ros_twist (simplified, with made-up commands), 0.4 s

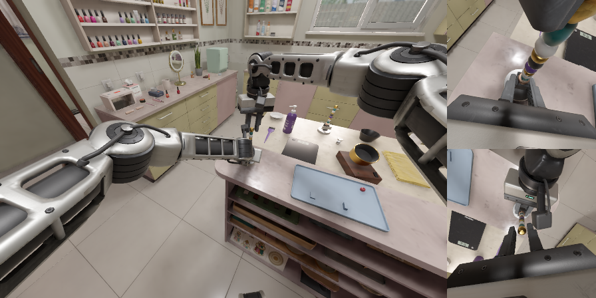R 586 -167 902, 0 0 -100, -4 100 0, 23. L 585 -165 769, 64 -32 -70, -44 -90 0, 23. Base. Camera 125 -9 1194, 77 -8 -64, -11 -99 0

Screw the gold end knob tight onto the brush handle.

right_twist: {linear: {x: 0.000, y: 0.000, z: 0.000}, angular: {x: 0.00, y: 0.00, z: 0.03}}
right_gripper: {position: 0.012}
left_twist: {linear: {x: 0.000, y: 0.000, z: 0.000}, angular: {x: 0.00, y: 0.00, z: 0.00}}
left_gripper: {position: 0.018}
cmd_vel: {linear: {x: 0.000, y: 0.000}, angular: {z: 0.000}}
